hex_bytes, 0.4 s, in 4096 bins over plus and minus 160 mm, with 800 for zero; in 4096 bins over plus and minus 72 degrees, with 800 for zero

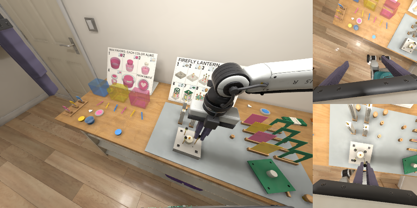R 173 389 201, 4 100 -1, 94 -4 -33, 11. L -300 139 169, 0 100 0, 98 0 22, 128. Base. Camera 542, 0 72 70, 100 0 0

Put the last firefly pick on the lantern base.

7FD7FC8D6800800800F0D800800800800800800000800800800
